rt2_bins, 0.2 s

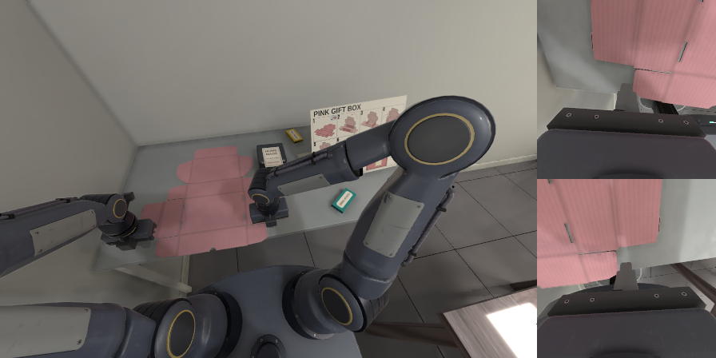R 298 -69 44, -1 -9 -100, -1 -100 9, 0. L 302 338 45, 0 9 -100, -1 -100 -9, 0. Base. Camera 45 -13 623, 61 -11 -79, -18 -98 0

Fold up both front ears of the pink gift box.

0 125 129 116 122 127 127 255 129 130 115 134 129 127 255 128 128 128
